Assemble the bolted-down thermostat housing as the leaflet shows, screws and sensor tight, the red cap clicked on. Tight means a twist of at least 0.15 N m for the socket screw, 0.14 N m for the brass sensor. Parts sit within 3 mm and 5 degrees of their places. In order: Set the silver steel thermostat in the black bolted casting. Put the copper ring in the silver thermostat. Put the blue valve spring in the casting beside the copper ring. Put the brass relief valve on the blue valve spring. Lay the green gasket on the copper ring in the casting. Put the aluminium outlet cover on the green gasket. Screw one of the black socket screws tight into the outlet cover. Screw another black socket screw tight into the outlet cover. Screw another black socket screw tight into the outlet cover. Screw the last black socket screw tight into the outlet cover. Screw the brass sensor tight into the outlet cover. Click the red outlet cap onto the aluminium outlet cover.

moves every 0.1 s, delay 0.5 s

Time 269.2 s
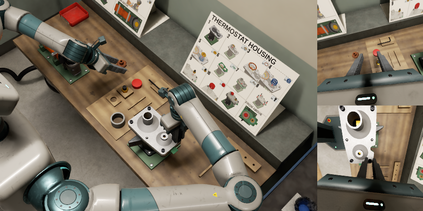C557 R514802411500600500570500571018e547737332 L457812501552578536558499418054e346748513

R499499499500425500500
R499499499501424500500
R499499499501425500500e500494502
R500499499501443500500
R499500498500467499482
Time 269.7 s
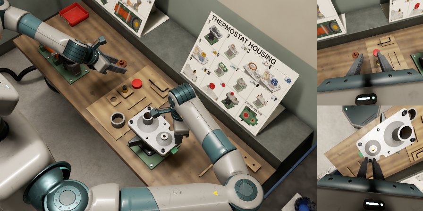C557 R514802411500600500484500599018e547735332 L457811501552578536558499418054e346747513

R499500498500504499500
R500500499500537500500
R500500499500561500500
R500500499500572500500
R500500499500577500500
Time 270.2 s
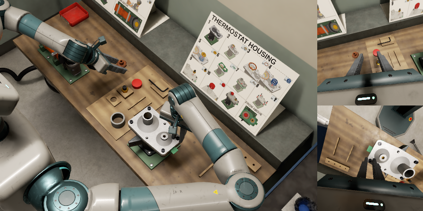C557 R514802411500600501408500540018e548733332 L457812501552578536558499418054e346747513

R500499499500578500500e500504500
R500499499500578501500
R499499499500578501500
R499499499500578500500
R499499499500578500500
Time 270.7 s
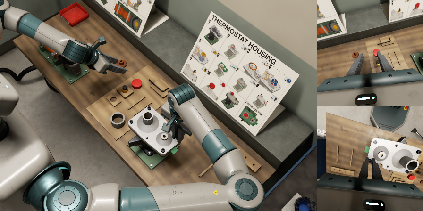C557 R513802411501600501432500573012e547734332 L457811501552578536558499418054e346747513

R499499499500578500500
R499499499500579500500e500505499
R500500499500579500500
R500500498500578500500
R500500499500578500500
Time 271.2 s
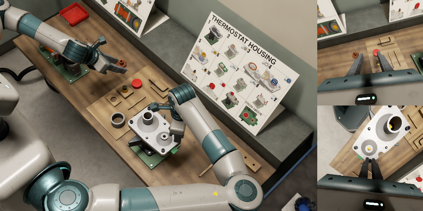C557 R514802411500600500531500595012e547736333 L457812501552578536558499418054e346748513

R500500499500578500500
R499499499500579500500e499506501
R500499499500579500500
R500499499500576500500
R500499499500557500500
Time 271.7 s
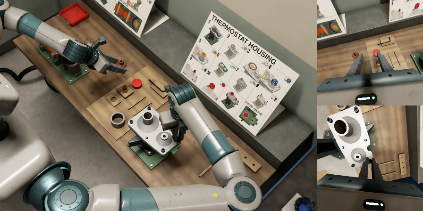C557 R514802411500600500600500508012e547739332 L457811501552578536558499418054e346747513

hold
hold
hold
R499500498500502500500
hold
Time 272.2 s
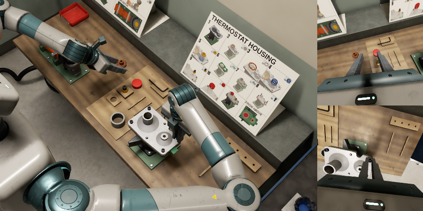C557 R514802411500600501556501417012e546742332 L457812501552578536558499418054e346747513

hold
hold
R499500498500523500500
R499500498500542500500
R499500499499542500500
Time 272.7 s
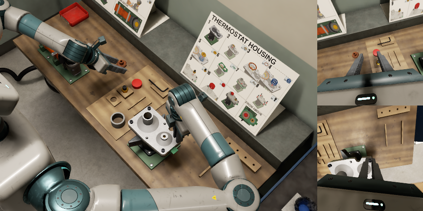C557 R514802411500600501540501408012e546742332 L457812501552578536558499418054e346747513

R500499499499527500500
hold
hold
hold
hold
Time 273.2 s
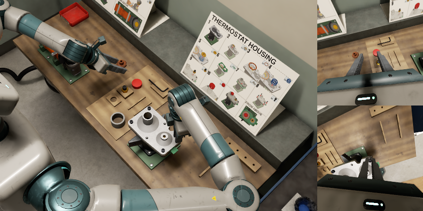C557 R513802411500600501509501400012e546743332 L457812501552578536558499418054e346747513

R500499499500523500500e500499501
R500499499500542500500
R500499498500542500500
hold
hold
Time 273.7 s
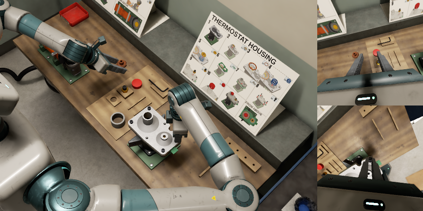C557 R513802411500600500499500400012e546744333 L457812501552578536558499418054e346747513

R499499499500504500500
hold
hold
hold
R499499499500500500510
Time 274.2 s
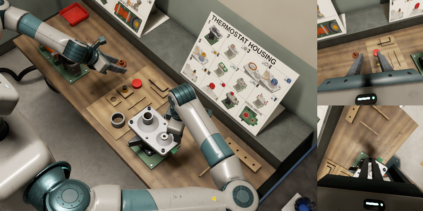C557 R514802411500600500461500408012e546744332 L457812501552578536558499418054e346747513

R499499499500500500506
hold
hold
R503496497500499499500 L500498499499496501500
R510491493499496497500 L500496498497488504500
R524489485498490493500 L500498495494478507497
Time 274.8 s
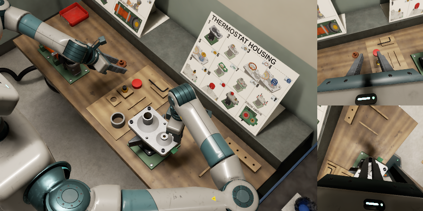C557 R514802411500600500459500409017e546744333 L457812501552578536558499418054e346747513

R540493475497481488500 L501504492490469510500
R553501468496473482500 L502511490487462511495
R560506464496467478500 L502515489485459510500e562513495
R563509464498464475500e501491452 L501516488483457509496
R563510465500462473500e499492438 L500516488482456507500
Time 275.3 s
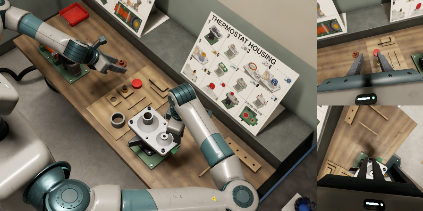C557 R515801410502600500461500408018e546742331 L457811501548579537563499422054e351748513

R561512467503462473500 L500516487481456505497
R558513468505462474500 L500517487481457503500
R553514470507465477500 L501517487481457500500
R546514474507470481500 L503518487481457498500
R535513479507477485500 L503517489483460496500
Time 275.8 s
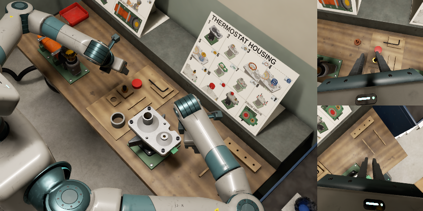C557 R534802399524597500494501400018e547739319 L458816498520590539591498458044e369752511

R523513486505484490500 L504517491485464495500
R513510492504490494500 L503514494488471495500
R506506497 L501512496491478495500
L501507498494485496500
L499504499497492498500
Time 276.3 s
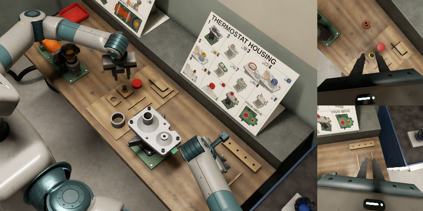C557 R558808386550583526546500411018e540738284 L459823493497599515597499524041e379761507

hold
L499500499
hold
hold
hold
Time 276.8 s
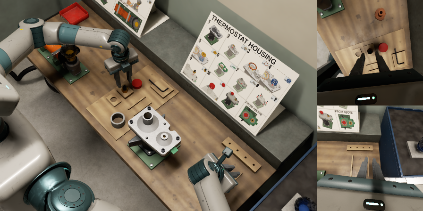C557 R563811383552578535556500417018e537738277 L460828491500600500583500556041e376767505

hold
R498499501 L498499500
hold
hold
R498498500 L498500500
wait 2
L498498500500510500500
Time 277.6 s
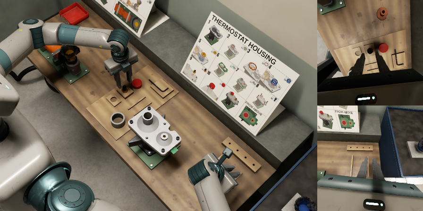C557 R563811383552578535556500417018e537738277 L460829491500600500582500557041e376767505

L498496500500521500500
L498495501500536500500
L498496502501545500500
L498498503501547500500
L498500502501543500500
L499501501500534500500
L499501500500525500500
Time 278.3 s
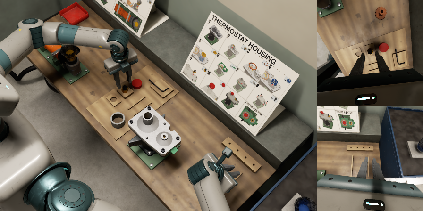C557 R563811383552578535556500417018e537738277 L460828491500600499587500550041e376766505

hold
L498500500500507500500
hold
hold
hold
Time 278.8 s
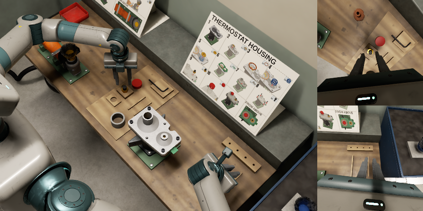C557 R563811383552578535556500417018e537738277 L460828491500600500600500494041e376763507

hold
L499504500500504500500
L499509500500508500500
L499514499500511500500
L500517499500512499500
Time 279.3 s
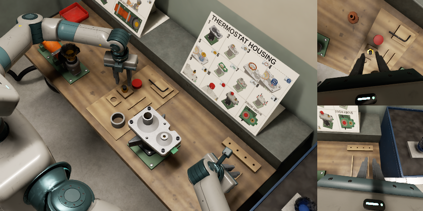C557 R563811383552578535556500417018e537738277 L459828491500600500598500482041e376762507

L499520499
L499523500e501507497
L499522500500502500500
L499520500
L499513500
hold
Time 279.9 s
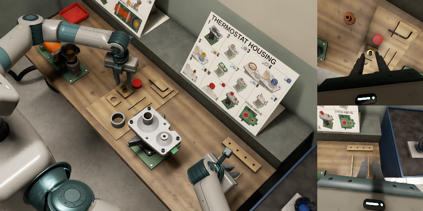C557 R563811383552578535556500417018e537738277 L460832491500600500596500472041e376763507

hold
hold
L499499500500500499473
hold
hold
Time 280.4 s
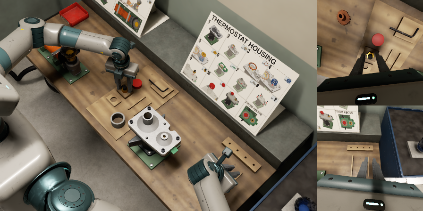C557 R563811383552578535556500417018e537738277 L460840491500600500595500468041e376766506

L499499499500500500500
hold
hold
L499499500
hold
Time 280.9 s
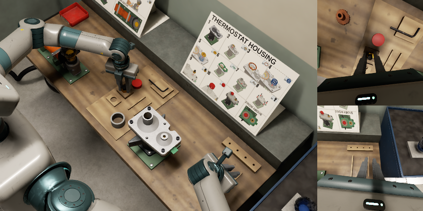C557 R563811383552578535556500417018e537738277 L460841491500600500595500468025e376766505

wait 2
L502486498500499500500
L506472494500498500500
L515456485500495500500
L524448476500493500500
L531444469500491500500
L534444464500489500500
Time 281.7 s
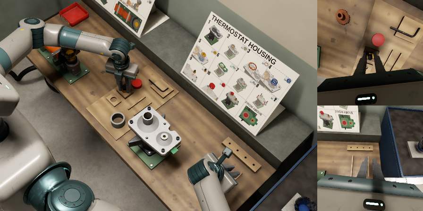C557 R563811383552578535556500417018e537738277 L460841491500600500595500468025e376766505

L535446461500488500500
L535447458500488500500e551474491
L534450455500487500500e552467490
L534451453500487500500e553457489
L534454450499487500500e553455486
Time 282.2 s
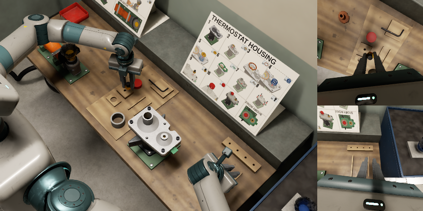C557 R563811383552578535556500417018e537738277 L466826485500600500597500474025e383761506

L533456447499487500500e553460481
L532460444499487500500e551459478
L531465441500487500500e551463473
L529469438500488499500e551470468
L527475435500488500500
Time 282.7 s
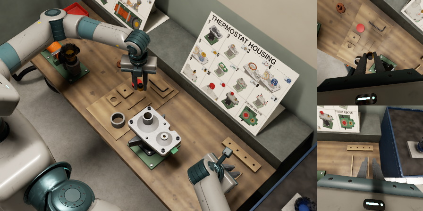C557 R563811383552578535556500417018e537738277 L482804466500600501600500493025e407747501

L523482431500489499500
L520490430500489500500
L514499433500492499500
L509506441499495499500
L504511455
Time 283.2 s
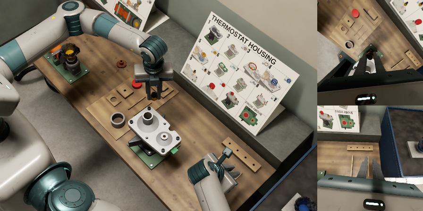C557 R563811383552578535556500417018e537738277 L494790443500600500599500511025e427733490

L501512469499499500500
L499508483
hold
hold
hold
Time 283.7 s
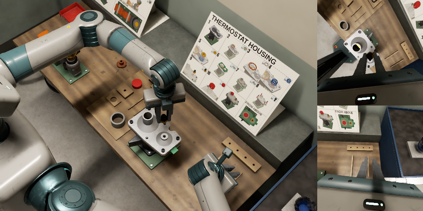C557 R563811383552578535556500417018e537738277 L501787419500600501598500522025e440732477

L499499499
hold
hold
L498499500
hold
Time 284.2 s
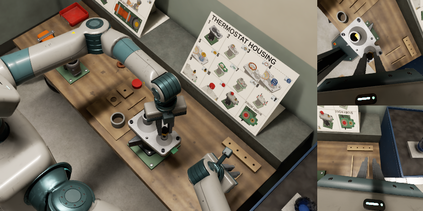C557 R563811383552578535556500417018e537738277 L501791411500600500597500523025e443734473

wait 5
L498501500500496499500
L498504500500493499500
L498509499500493500500
L498511499500494500500
L499512499
L499511500
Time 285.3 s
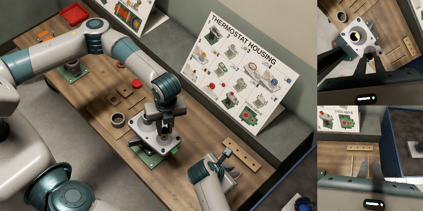C557 R563811383552578535556500417018e537738277 L501791411500600500597500523025e443735472

hold
L498504500
hold
hold
L499500501500523500500
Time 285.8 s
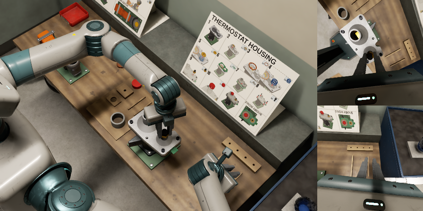C557 R563811383552578535556500417018e537738277 L501795411500600500595500531025e443737472

L499500500500546500500e501482502
L499500501500566500500
L499500501500573500500
L498500501501575500500
L498500501501576499500
L498500501500576499500
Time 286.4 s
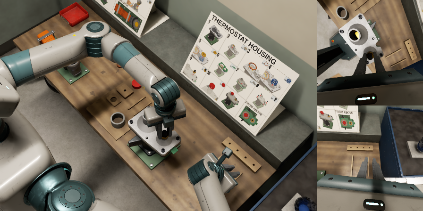C557 R563811383552578535556500417018e537738277 L501796411500600500596500527025e443738472

L498500501500576500500
L498500501501576500500
L498500501501576500500
L498500501501576500500
L498500501500576500500
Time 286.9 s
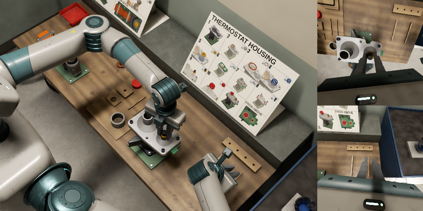C557 R563811383552578535556500417018e537738277 L501796411500600500571500430025e443731473

L498500501500576500500
L498500501500576500500
L498500501501576500500
L498500501501575499500
L498500501501575499500
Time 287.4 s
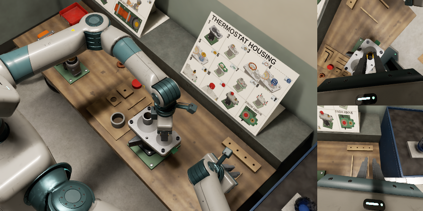C557 R563811383552578535556500417018e537738277 L502796411500600500475500403025e443729473

L498500501500576500500
L498500501501576500500
L498500501501576500500
L498500501501576500500
L499500501500576500500
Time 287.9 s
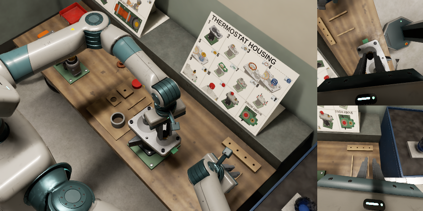C557 R563811383552578535556500417018e537738277 L501796411500600500404500472025e443728473

L499500501500576500500
L499500501501576500500
L499500501501574499500
L499500501500557499500
L499500501500533500511
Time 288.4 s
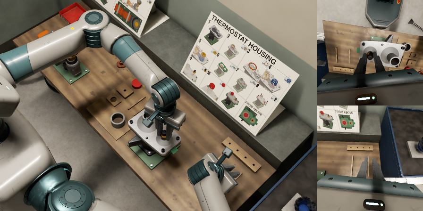C557 R563811383552578535556500417018e537738277 L501796411500600500420500561025e443727473

L499500501500497500500
L499500501500464500500
L498499500500441499500
L498499499500429499500
L498499499500426499500
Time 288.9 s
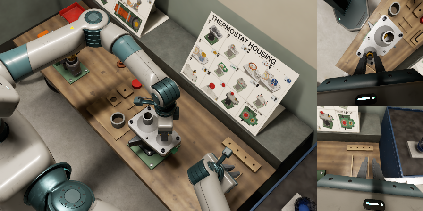C557 R563811383552578535556500417018e537738277 L501796411500600500513500599025e443726473

L498499499500425500500
L498499500500424500500
L499499500500424500500
L499499500500424500500
L499499500499424499500
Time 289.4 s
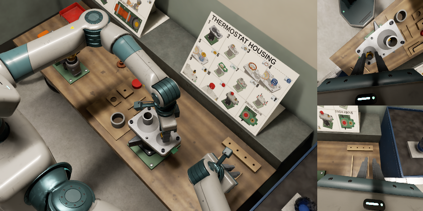C557 R563811383552578535556500417018e537738277 L501797411501600500459500591036e443726474

L498499500499424499500
L498499500500424499500
L498499500500424500500
L498499500500424500500
L499499500500424500500
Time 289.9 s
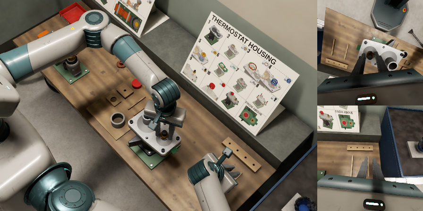C557 R563811383552578535556500417018e537738277 L501797411500600501402500521036e443727473

L498499500500424499500
L498499500500424499500
L498499500500425499500
L498499500499425500500
L499499500499424500500
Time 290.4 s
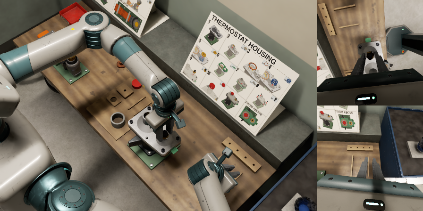C557 R563811383552578535556500417018e537738277 L501797411500600500432500426036e443728473

L499499500499424500500
L499499500500424500500
L498499500500424500500
L498499500500424500500
L498499500500425500500
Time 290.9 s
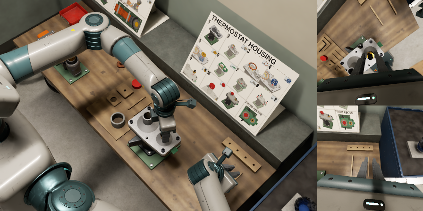C557 R563811383552578535556500417018e537738277 L501797411500600500529500404036e443730473

L498499500500439500500
L498499500500461500478
L499499500500496500500
L499499500500530500500
L499499500500556500500
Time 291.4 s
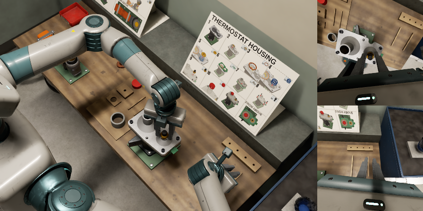C557 R563811383552578535556500417018e537738277 L501797411500600500597500476036e443732473

L498499500501569500500
L498499500501574500500
L498499500500575500500
L498499500500576500500
L498499500500576500500
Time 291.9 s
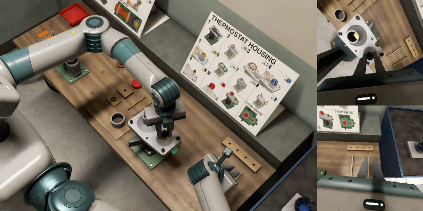C557 R563811383552578535556500417018e537738277 L501797411500600500598500518025e443733473

L497499500500576500500
L497499500500576500500
L497499500500576500500
L497499501501576500500
L497499501501576500500
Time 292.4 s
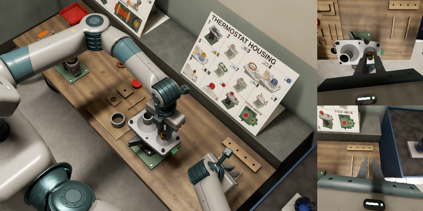C557 R563811383552578535556500417018e537738277 L502797411500600500570500428025e443731473

L497499501501576500500
L497499501501576500500
L497499502501576500500
L498499502501576500500
L498499502501576500500
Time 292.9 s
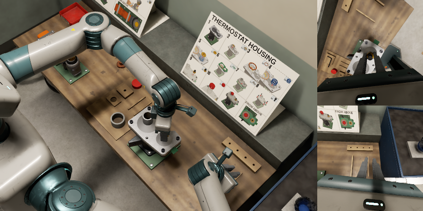C557 R563811383552578535556500417018e537738277 L502797411500600500473500404025e443729473

L498499502501575500500
L498499502501575500500
L498499502501576500500
L499499502501576500500
L499499502501576499500
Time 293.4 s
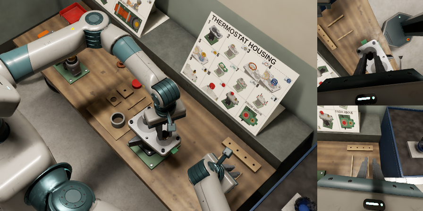C557 R563811383552578535556500417018e537738277 L501797410500600500403500474025e443728473

L499499502501576499500
L499499502501576499500
L499499501501565499500
L499499501501543499500
L499499501500522499500
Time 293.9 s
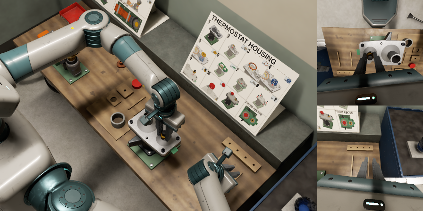C557 R563811383552578535556500417018e537738277 L501797411500600500429500570025e443727473

hold
hold
hold
hold
L499499501500477500511
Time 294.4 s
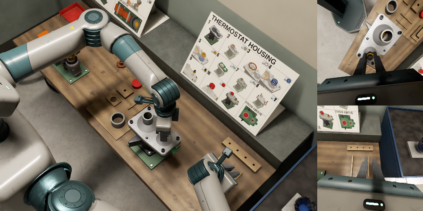C557 R563811383552578535556500417018e537738277 L501797411500600500517500599025e443726473

L499499501500454500500
L499499500500434500500
L499499499500427499500
L498499499500425499500
L498499499500425499500
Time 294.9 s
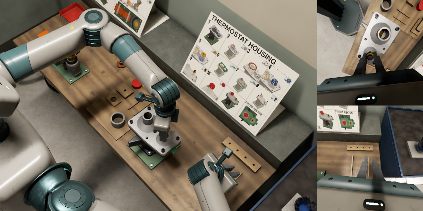C557 R563811383552578535556500417018e537738277 L501797411500600500521500598025e443726473

L498499500500424500500
L499499500499424500500
L499499500499424500500
L499499500499424500500
L498499500500424500500
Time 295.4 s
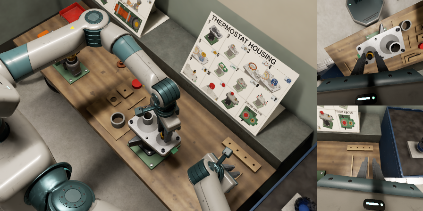C557 R563811383552578535556500417018e537738277 L501797411500600500446500584036e443726473

L498499500500424500500
L498499500500424499500
L499499500500424499500
L499499500500424499500
L499499500500424500500
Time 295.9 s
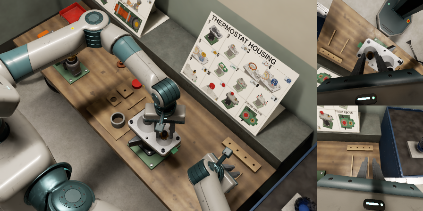C557 R563811383552578535556500417018e537738277 L501797411500600500400500497036e443727473

L498499500500425500500e501509498
L498499500500425500500
L498499500500424500500
L498499500500424499500
L498499500500424499500
